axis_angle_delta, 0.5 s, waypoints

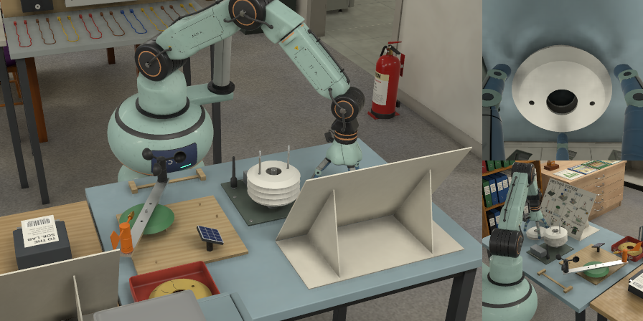R 430 365 30, 0 0 -100, 50 87 0, 142, tips 0 -82 147, 71 41 147, -71 41 147. Base. Camera 1753 -447 979, -81 32 -49, 37 93 0

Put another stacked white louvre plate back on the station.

position: 0.1 0.0 -0.7; rotation: 0.16 -0.99 -0.02 0.3; gripper: 12.7; thumb: 0.0 1.2 0.0; index: -1.0 -0.6 0.0; middle: 1.0 -0.6 0.0
base: 0.0 0.0 0.0
